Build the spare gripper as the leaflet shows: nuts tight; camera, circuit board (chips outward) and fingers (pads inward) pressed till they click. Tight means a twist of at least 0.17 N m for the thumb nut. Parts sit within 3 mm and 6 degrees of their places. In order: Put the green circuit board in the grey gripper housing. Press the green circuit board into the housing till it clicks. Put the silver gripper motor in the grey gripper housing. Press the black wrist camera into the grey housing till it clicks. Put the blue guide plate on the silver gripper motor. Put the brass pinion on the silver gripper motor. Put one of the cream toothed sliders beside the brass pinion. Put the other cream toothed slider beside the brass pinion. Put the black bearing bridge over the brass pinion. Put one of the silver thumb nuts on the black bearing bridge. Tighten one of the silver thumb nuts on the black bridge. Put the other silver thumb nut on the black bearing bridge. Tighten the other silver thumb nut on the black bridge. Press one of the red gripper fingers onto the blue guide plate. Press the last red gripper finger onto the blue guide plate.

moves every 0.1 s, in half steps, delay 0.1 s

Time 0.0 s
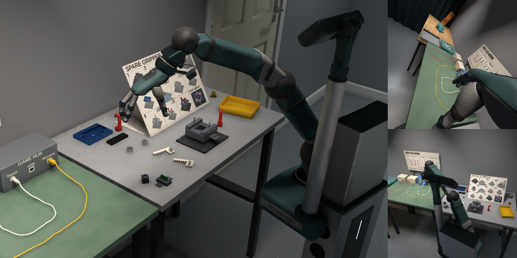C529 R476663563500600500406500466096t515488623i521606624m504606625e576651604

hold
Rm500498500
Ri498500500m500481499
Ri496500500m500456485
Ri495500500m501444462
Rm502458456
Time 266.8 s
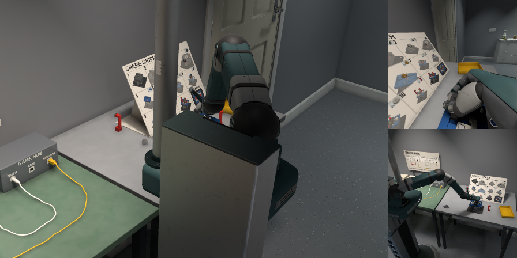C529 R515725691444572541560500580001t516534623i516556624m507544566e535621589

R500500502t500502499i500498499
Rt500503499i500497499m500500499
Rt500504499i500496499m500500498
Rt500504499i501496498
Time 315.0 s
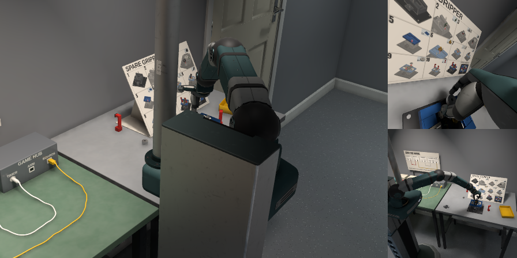C529 R513724691491600500497500600017t515524624i516568625m506543574e532624589

R505500481t500499500
R517500496500502500500i499501500
R526500502500504500500
R533500499
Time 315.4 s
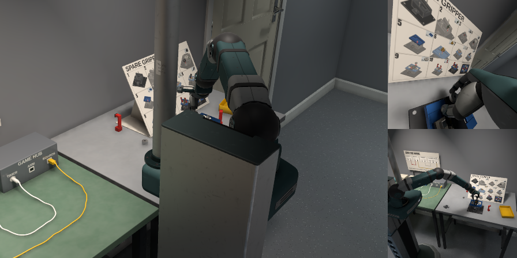C529 R512724688491600500497500600018t515524624i516572625m506544574e532620589

R534502491498506500500
R530502490i499492499
R517500523i500490499
R504500555500502500500i500490499
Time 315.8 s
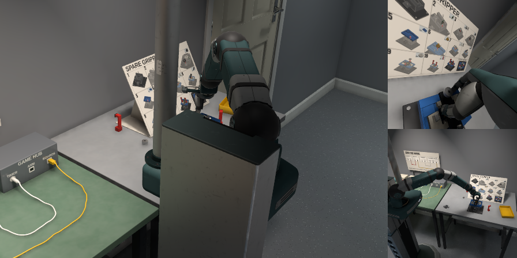C529 R518724688491600500500500600021t515524624i514576626m506544574e534619589

R493502545i500496500
R486500514500498500500i500501500
R478496497502496500500
R472498498502496500500t504503500
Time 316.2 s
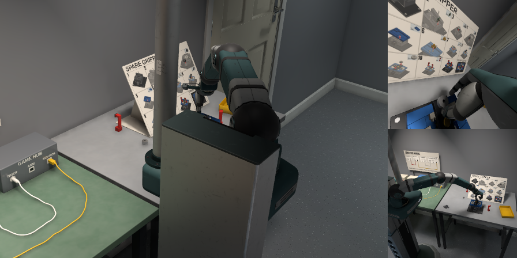C529 R517724695491600499500501600019t512521625i515568625m506543574e534628590

R472500508t504504499i500501500
R476500509500498500500t505506499
R487500478500498500500t505508499
R498498445t503508499
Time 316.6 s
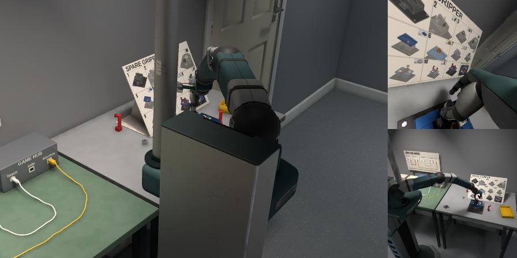C529 R512724695491600499497501600022t515519625i515569625m506544574e532630590

R509496453502500500500t500503500
R517498484500502500500t498499500
R524502502498504500500
R532502501t499498500i500496499
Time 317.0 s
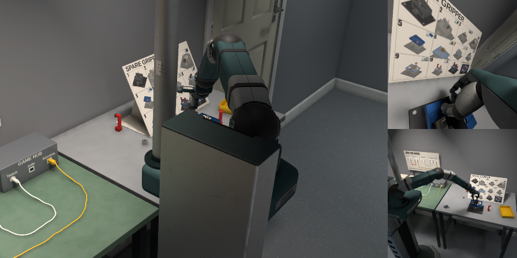C529 R512724688491600500497500600017t516526624i516573626m506544574e532620589

R534500489500504500500i499494499
R528500488500504500500i500492499
R515500523500504500500i500489499
R503500557i501490499
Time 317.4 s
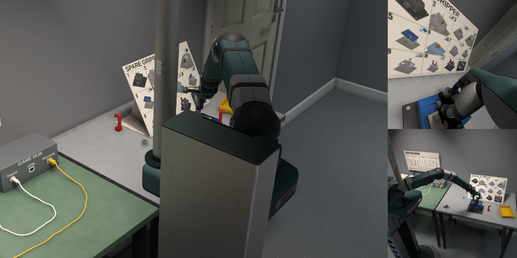C529 R518724687491600500500500600020t515524624i514575626m506544574e535618589

R493502545
R486502514500498500500i500501500
R478498497t501502500i500503500
R472500498500496500500
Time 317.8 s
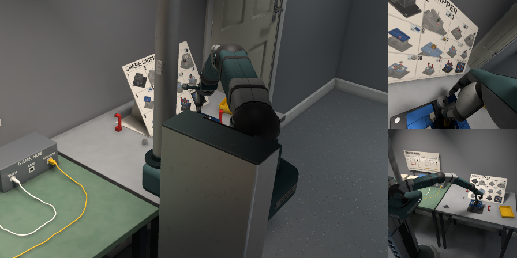C529 R517724695491600500500500600018t512522624i515566625m506543574e534628590

R472500508500496500500t505504500
R476500510
R487500478502498500500t505508500
R498498445t503508499
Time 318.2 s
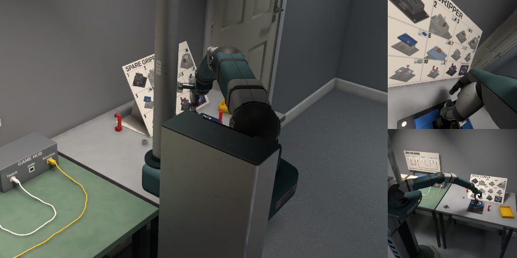C529 R512724695491600499497501600022t515519625i515569625m506544574e532630590

R509496453t501503500
R517498482500502500500t499499500
R524502502498504500500t498498500
R530502501498506500500i499496500
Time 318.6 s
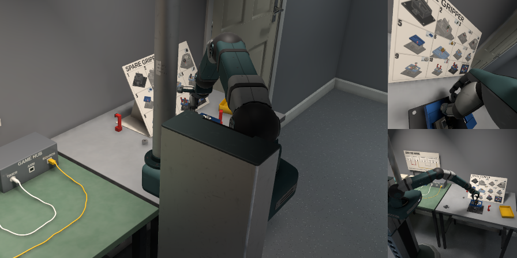C529 R512724688491600501497499600018t517526624i516573626m506544574e532620589

R534500491i499495500
R530502488498504500500i499492499
R517502523i500489499
R503502557500502500500i500490498
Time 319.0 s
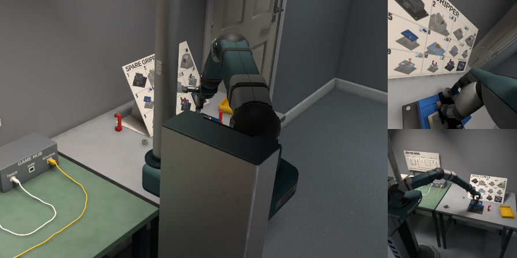C529 R518724688491600500500500600020t516524624i514575626m506544574e535619589

R493500545500500500500i500496499
R486500512500498500500i500502500
R478496497502496500500
R472500498
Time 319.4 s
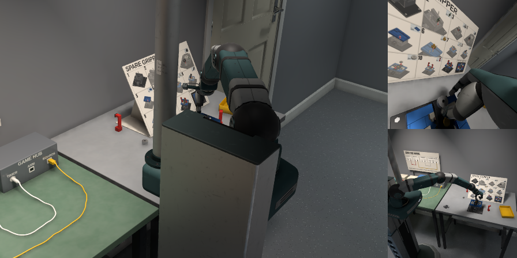C529 R517724695491600499500501600019t512522624i515567625m506543574e534628590

R472500508500496500500t504503500
R476500510t505506500i500501500
R487500478t505508499
R496498445502500500500t503509499
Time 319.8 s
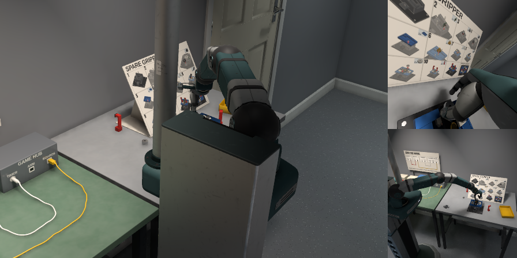C529 R512724695492600499497501600023t514519625i515569625m506544574e532630590

R507496453t501504499
R517498484500502500500t499499500
R524502502498504500500
R532502501498504500500t498497501i499496500
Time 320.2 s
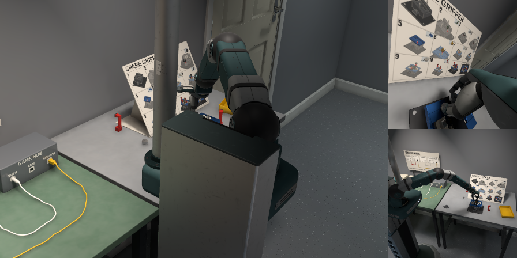C529 R512724688491600500497499600017t517526624i516573626m506544574e532620589

R534502491498504500500
R528502490500504500500t499499500i499492499
R517502523i500489499
R504500555500502500500i501490499
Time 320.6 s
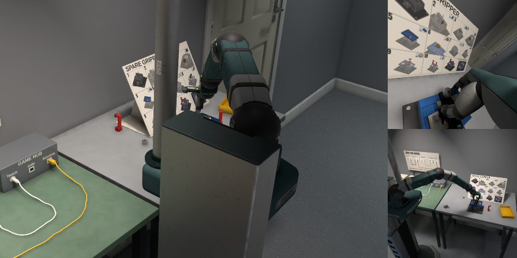C529 R518724688491600500500500600021t515524625i514575626m506544574e534619589

R493500545i501496499
R486500514500498500500i500502500
R478498497500496500500
R474500496500496500500t504503500
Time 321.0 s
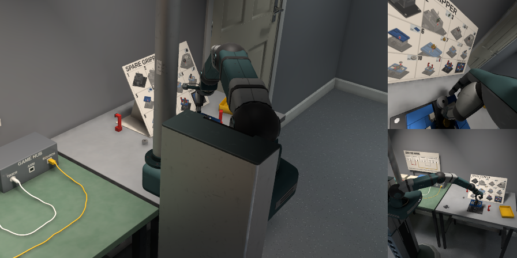C529 R517724695491600500500500600019t512521624i515567625m506544574e534628590

R480500501t505504500
Rt506506500i500501500
hold
Rt504508499
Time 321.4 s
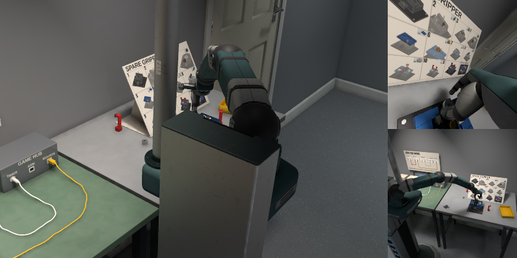C529 R513724694491600499498501600022t514520625i515569625m506544574e533628590

hold
Rt502508499
R495498507t501508499
R486498512502498500500t500508499
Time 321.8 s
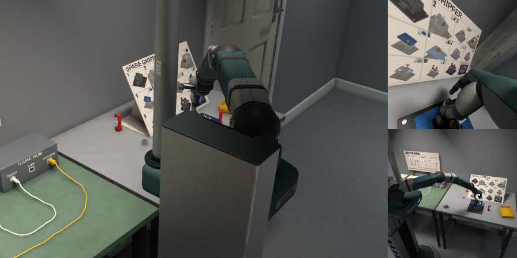C529 R513724694491600499498501600020t517522625i515570625m506544574e533628590

R488500486
R496500449500498500500t499508498
R506498448500500500500t498502499
R516496478t498496500
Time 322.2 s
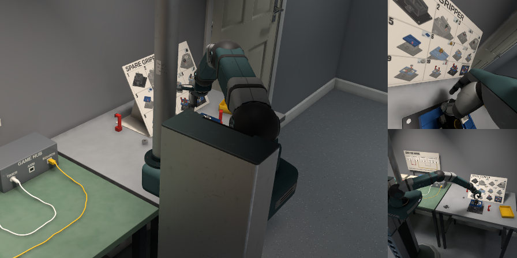C529 R511725693491600500497500600014t517528624i515570625m506544574e532623589

R522500499498504500500
R530502503t499496501i499496499
R533500493500504500500i499495499
R530500486500504500500i499492499
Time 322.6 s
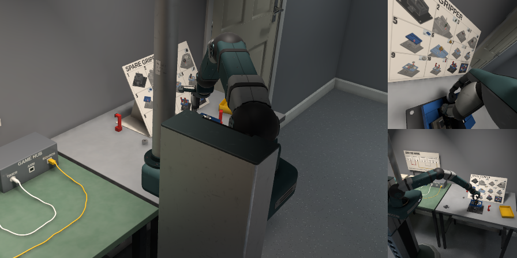C529 R514724689491600500498500600019t516525624i516575626m506544574e533620589

R518502515t500499500i500490499
R506502554498502500500i501490499
R494500550
R487500518500498500500i500501500
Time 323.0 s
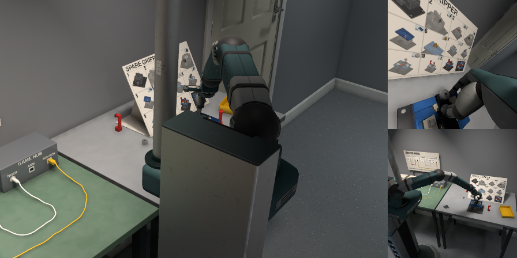C529 R518724692491600500500500600017t515524624i515568625m506543574e535625590

R480496497i500503500
R474498496502496500500t503503500
R473500506t504504500
R474500512502496500500
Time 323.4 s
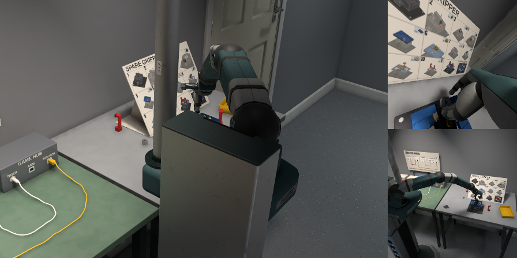C529 R515724694491600499499501600021t512520624i515569625m506544574e533628590

R484500485t505508499
R496500449t503509499
R508498449t501504499
R516498478500502500500t499499500
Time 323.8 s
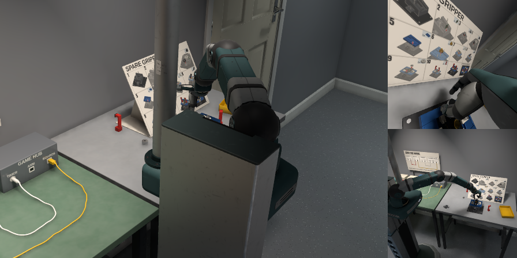C529 R511725691491600500497500600016t517525624i515569625m506544574e532623589

R522500501498504500500t498497500
R530500503
R533500493498504500500i499495500
R530500486500504500500i499493499
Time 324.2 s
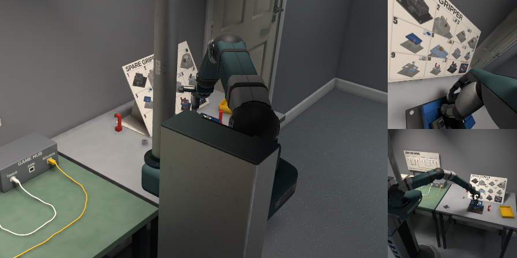C529 R514724689491600500498500600020t516524624i516575626m506544574e533620589

R518502515500504500500i500490499
R506502554i501489499
R494500550i501495499
R487500518500498500500i500501500
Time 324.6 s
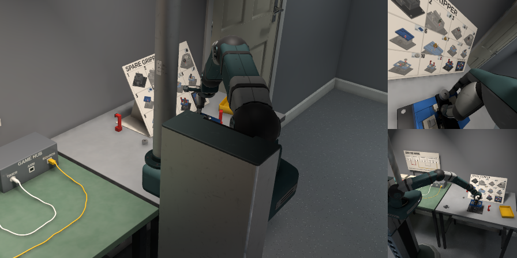C529 R518724692491600500500500600017t515524624i515568625m506543574e535625590

R480496497i500503500
R474498496500496500500t503503500
R473500506500496500500t504504500
R474500512t505505500
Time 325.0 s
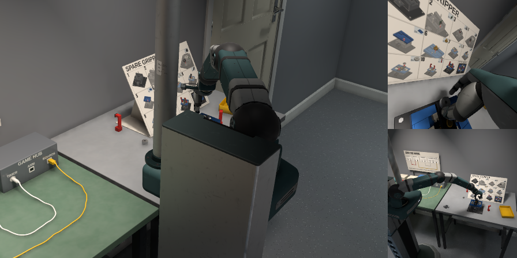C529 R515724694491600499499500600021t512520624i516569625m506544574e533628590

R484500485502498500500t505507500
R496500449t503509499
R508498449t500504500
R516498478500502500500t499500500
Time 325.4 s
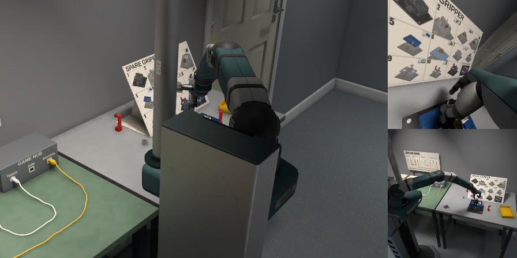C529 R511725691491600500497500600016t517525624i516569625m506544574e532623589

R522502501498504500500t498498500
R530502503
R533500493498504500500t499498500i498496500
R530500486500504500500i499493499
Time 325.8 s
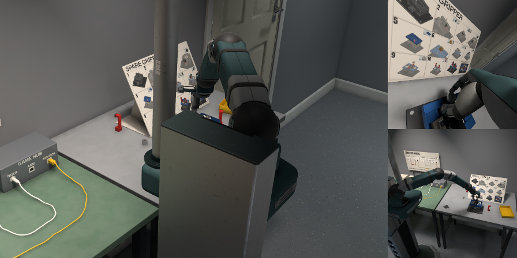C529 R514724689491600500498500600019t516525624i516575626m506544574e533620589

R520502515500504500500i500490499
R506500554i501489499
R494500550i500495499
R487500518500498500500i500501500
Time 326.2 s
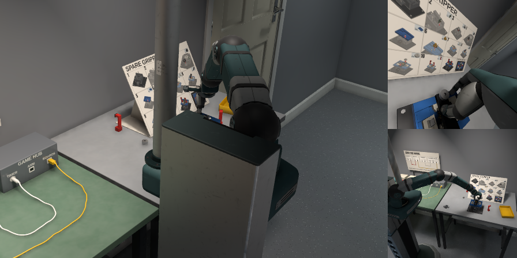C529 R518724692491600500500500600017t515524624i515568625m506543574e535624590

R480498497i500503500
R474500496500496500500t503503500
R473502506500496500500t504504500
R474500512t505505499
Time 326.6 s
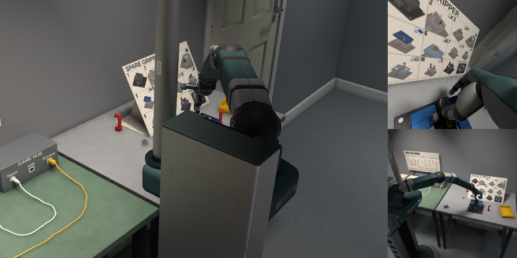C529 R515724694491600499499500600021t512520625i515569625m506544574e533628590

R484500485502498500500t505507499
R496498449t504509499
R508498449t501504500
R516498478500502500500t499500500
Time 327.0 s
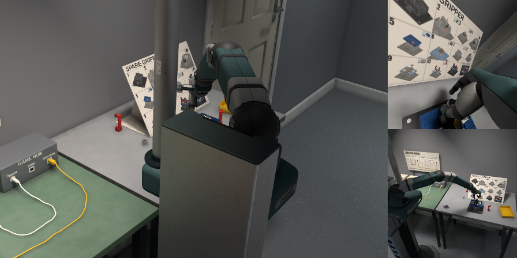C529 R511725691491600500497500600017t517525624i515569625m506544574e532623589

R522502501498504500500t498498500
R530502503t498498500
R533500493498504500500i499495499
R533500485498506500500i499493499
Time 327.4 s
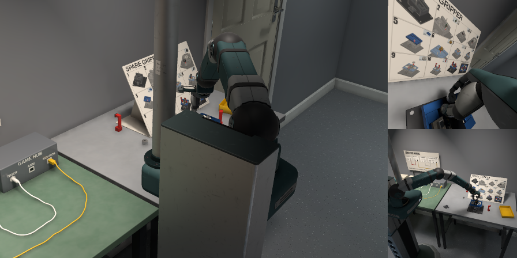C529 R514724689491600500498500600019t516525624i516575626m506544574e533620589

R522502514i499489499
R508502552500502500500i500488499
R494502552
R487502520500498500500i500501500
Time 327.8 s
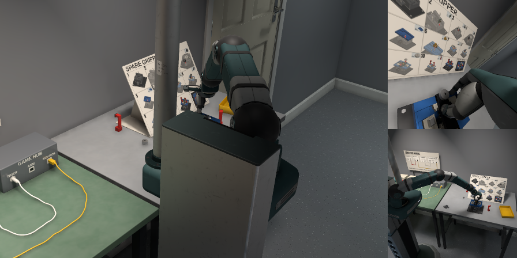C529 R518724692491600500500500600016t515524624i515568625m506543574e535624590

R480498499t501501500i500503500
R474498496502496500500t503503500i500504500
R469500505t505503500
R472500512500496500500t507505500
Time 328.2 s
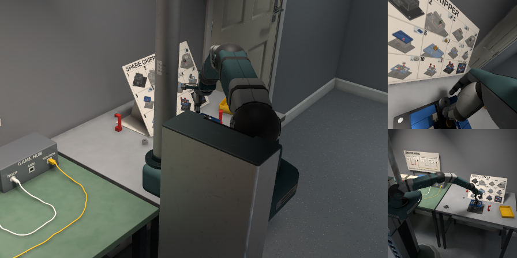C529 R515724694491600500499500600021t510520624i515569625m506544574e533628590

R484500485t506507500
R498500447t504507499
R508498449t500503500
R516498478500502500500t498499500
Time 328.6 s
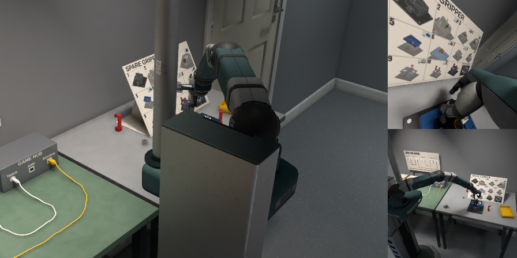C529 R511724691491600499497500600017t517525624i515570625m506544574e532623589

R522502501i500498500
R530502503498504500500
R535500493500506500500i499496500
R538502488
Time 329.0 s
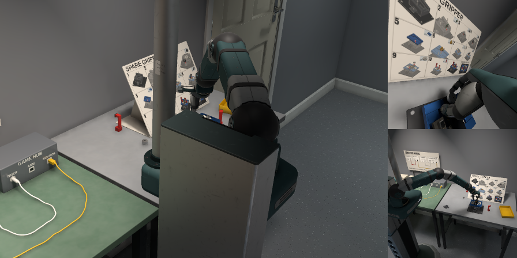C529 R513724689491600500498500600019t516524624i516574626m506544574e533620589

R532504515498504500500i499490499
R512506550i500488499
R492502549i500495499
R485500518500498500500i500501500
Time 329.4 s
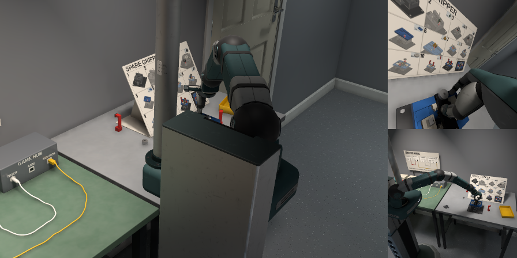C529 R519724692491600500500500600017t515524624i515568625m506544574e535624590

R480496499i500503500
R472498498502496500500
R478502501t503503499
R488502502t506505499
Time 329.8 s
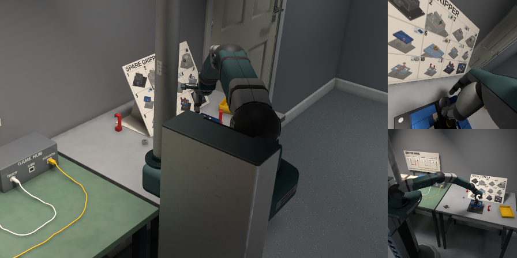C529 R515724694491600500499500600021t511520625i515569625m506544574e533628590

Rt504507499
R502498502
Rt503507499
R495498507t502508499
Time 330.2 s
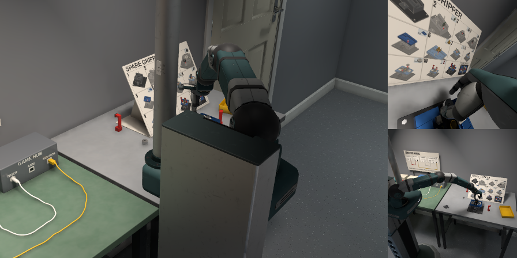C529 R513724694491600500498500600021t515521624i515569625m506544574e533628590

R486498512500498500500
R486498486t502509499
R496500449t500509499
R508498449t499502500
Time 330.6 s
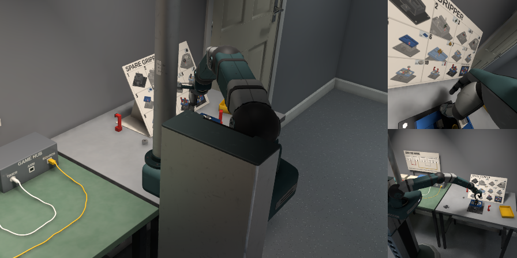C529 R511725694491600499497500600015t518526624i515569625m506544574e532628590

R516496478500502500500t498497501
R522500501t498495501
R530502503500504500500i499495499
R531500493500504500500i499494499
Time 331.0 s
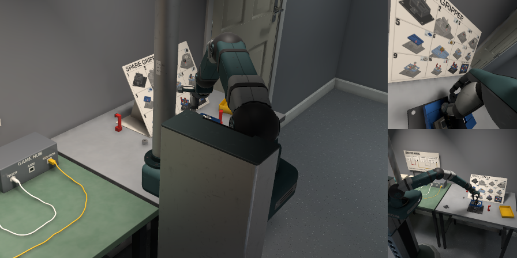C529 R513724688491600500497500600017t516526624i516574626m506544574e532620589

R533500485498504500500i499492499
R522500501498504500500i500489499
R509502522i501488499
R500502526i501492499
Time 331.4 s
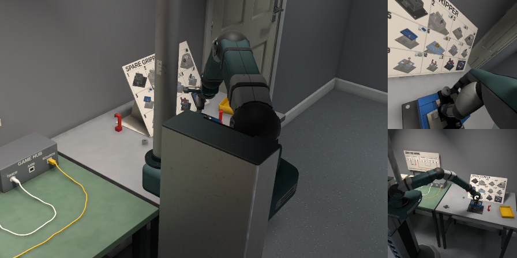C529 R519724688491600500500500600018t516524625i515571626m506543574e535619589

R502502514i500499500
Ri500503500
Ri500505501
R498500500t500498500i500505500
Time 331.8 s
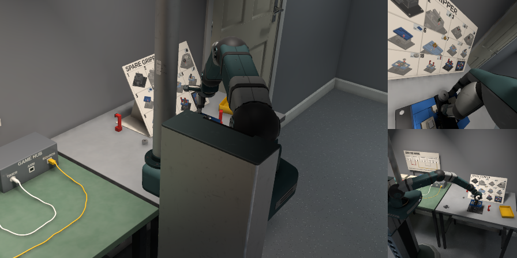C529 R519724691491600500500500600016t515524625i515566625m506544574e535623590

R488502500500498500500
R476504500500496500500
R478506499501488494500
R486506498502478484500
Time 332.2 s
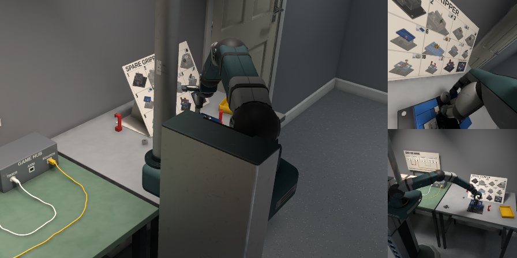C529 R516725691491600500499500600020t515523625i515571625m506544574e534624590

R494504499503470480500
R496500499503470478500
R496500499505470479500
R496500497505470479500
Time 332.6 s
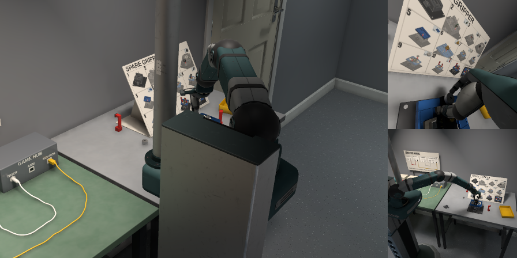C529 R515726691504600501481500598020t515522625i515571625m506544574e532625590

R496500497507470479500
R496500497507470479500
R496500497509472479500
R496502497509474481500
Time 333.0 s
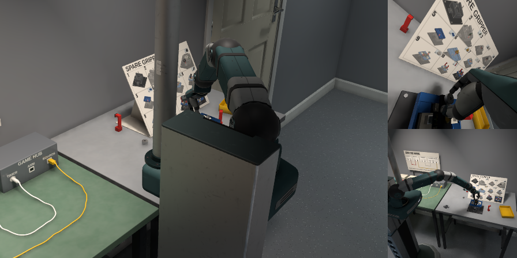C529 R515726691518598508460500591020t516522625i515571625m506544574e531624589

R498502498508482487500t499500499
hold
R500502500500498498500
Rt499503500i500498500
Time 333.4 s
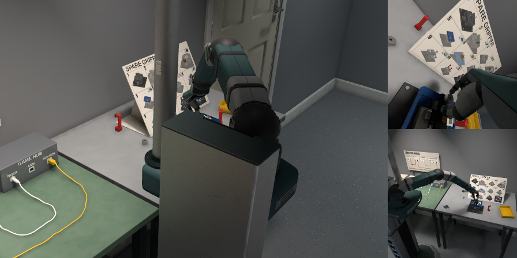C529 R514725691526595517448499585020t515522624i515571625m506544574e531623589

R500500500500500500500i500496500
hold
Rt501503500i500496500
Rt501503500i500496500
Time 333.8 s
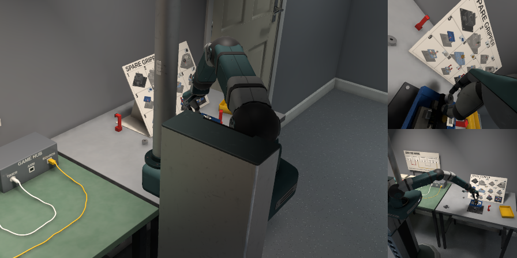C529 R514726691526595516448500585016t514525624i516568625m506544574e531623589

Rt501503500i500496500
Rt500503500i499500500
Rt500503500
Rt500503500i500501500
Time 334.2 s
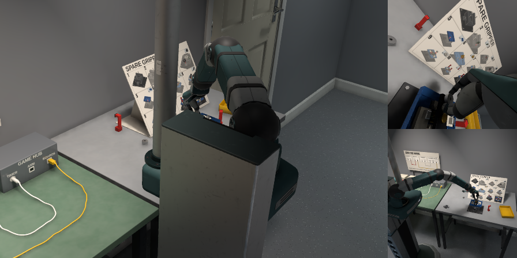C529 R514726691526595516448500585011t515529624i515567625m506544574e531623589

Rt501500500i500498500
Rt501505499i501492498m500500499
Rt501512497i502485496m500500497
Rt501510498i502488497
R502500500497510508500m500500497
R502500500492520515500t501509497i501489497m500500497
R504500501489528521500t501510497i501488497m500500497
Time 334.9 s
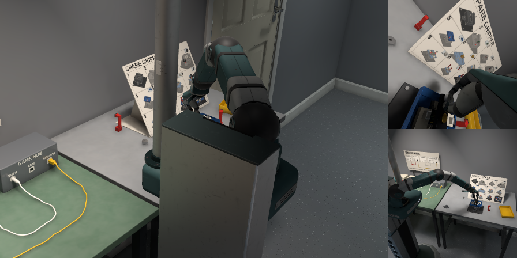C529 R514726691525596515450500586008t515531624i516564625m506544571e531623589

R504500501491530521500t502511497i501487496m500500497
R506500501493530521500t503513496i502485495m500500497
R506500501493530521500t505515495i503483494m500500497
R508500501495532521500t506517494i503481493m500500497
